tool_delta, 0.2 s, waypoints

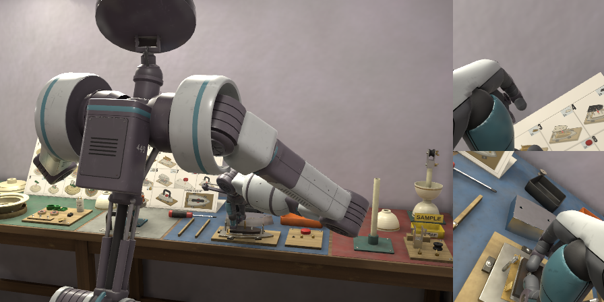R 36 642 1715, 1 100 -1, 31 1 95, 0, tips 23 44 133, 27 71 135, 9 55 90. L -215 334 2043, 9 93 35, -23 36 -90, 39, tips 22 -17 145, 22 -99 147, 9 -54 92. Base. Camera 677, 0 20 98, 100 0 0

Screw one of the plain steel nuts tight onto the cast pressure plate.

R500501500500501450503t500500500i500500500m500500502 L501500500500500500501t500500501i500501500m500500500 B500500500
